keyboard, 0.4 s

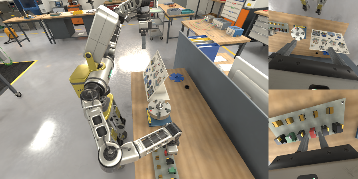R 136 740 292, 0 100 1, -5 -1 100, 33. L 35 295 736, 0 100 0, 4 0 100, 110. Base. Camera 1688, -5 67 74, 100 7 0

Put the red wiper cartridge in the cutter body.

R> f19
